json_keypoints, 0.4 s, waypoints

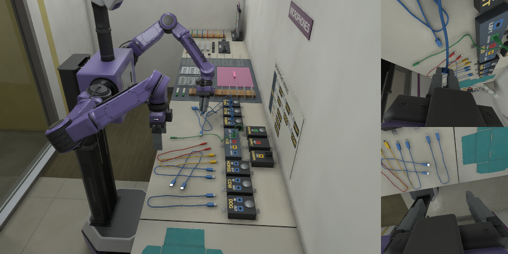R 346 -429 330, 0 0 -100, 0 -100 0, 94. L 488 122 142, -9 -58 -81, 79 -54 30, 15. Base. Camera 508 -1311 951, -5 84 -54, 100 6 0
{"right": {"points": [345.6, -428.7, 450.2, 345.7, -371.7, 330.2, 345.8, -485.7, 330.2]}, "left": {"points": [498.7, 190.9, 239.6, 502.1, 112.5, 147.1, 474.6, 131.1, 136.8]}, "base": [0.0, 0.0, 0.000]}

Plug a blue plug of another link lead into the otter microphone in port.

{"left": {"points": [509.4, 251.0, 249.3, 545.2, 204.5, 144.2, 537.1, 220.9, 136.1]}}
